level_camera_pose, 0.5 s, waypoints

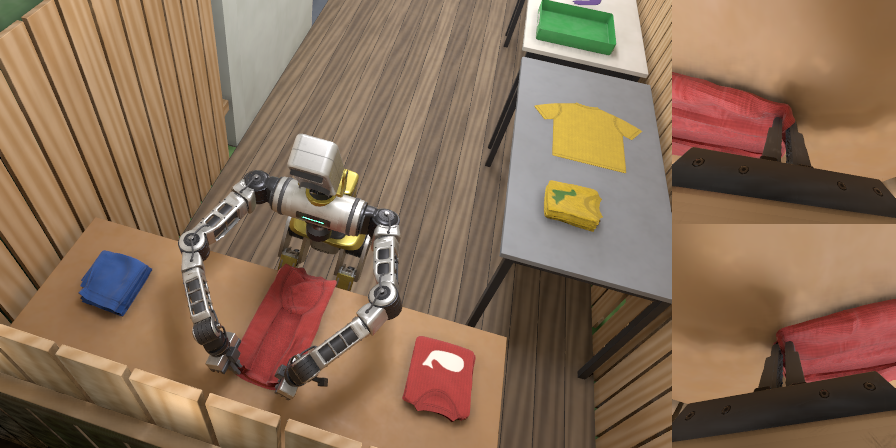R -188 1521 643, 36 93 -12, 33 -1 94, 6. L -54 1521 597, -35 93 14, -34 1 -94, 8. Base. Camera 2322, 6 78 63, 100 -7 0
R453880411536593488533499594006 L487880399465593514466501406008 B500500500

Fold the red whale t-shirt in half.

R454870414536593488534499594001 L488870402465593513466501406003
